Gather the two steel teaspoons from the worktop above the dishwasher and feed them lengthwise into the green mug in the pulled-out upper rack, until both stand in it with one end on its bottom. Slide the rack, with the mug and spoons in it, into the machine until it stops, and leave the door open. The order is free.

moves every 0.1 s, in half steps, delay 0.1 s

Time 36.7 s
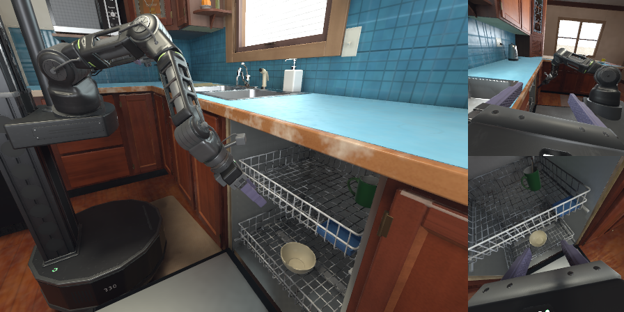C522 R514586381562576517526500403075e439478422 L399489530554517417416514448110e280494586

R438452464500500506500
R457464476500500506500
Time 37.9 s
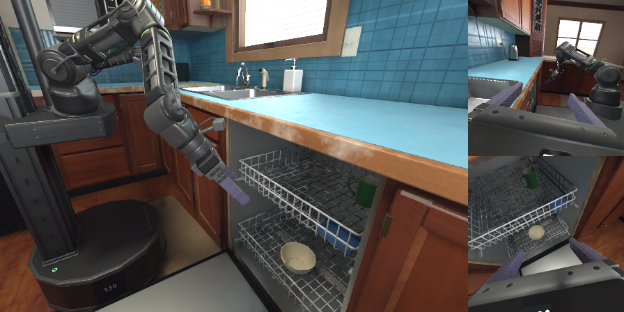C522 R502576373560579517526501404110e435467419 L399489530554517418416514448110e279494586

hold
hold
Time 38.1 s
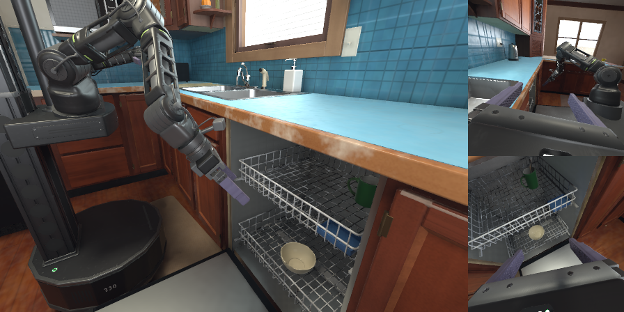C522 R502576373560579517526501404110e435467419 L399489530554517418416514448110e279494586

hold
hold
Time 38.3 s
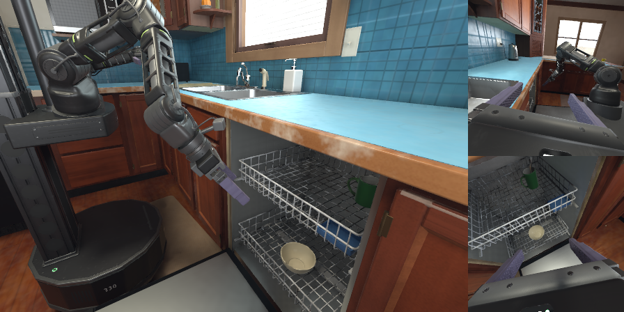C522 R502576373560579517526501404110e435467419 L399489530554517418416514448110e279494586

hold
hold
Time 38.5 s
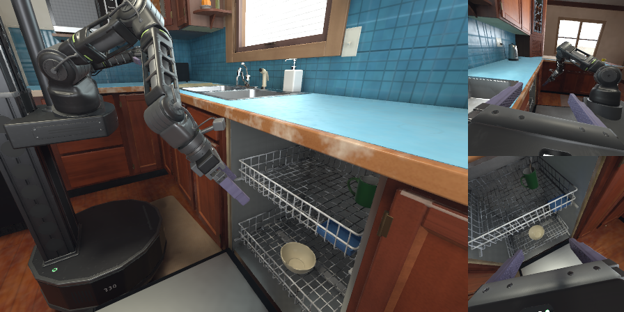C522 R502576373560579517526501404110e435467419 L399489530554517418416514448110e279494586

hold
hold
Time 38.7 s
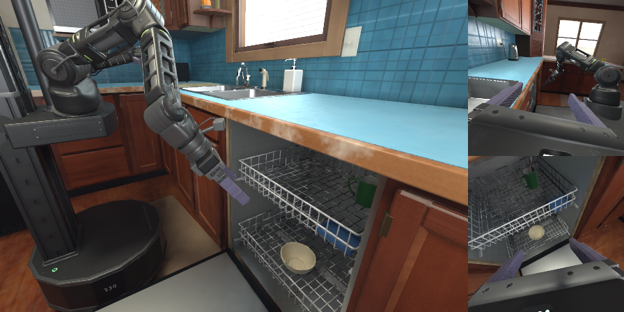C522 R502576373560579517526501404110e435467419 L399489530554517418416514448110e279494586

done
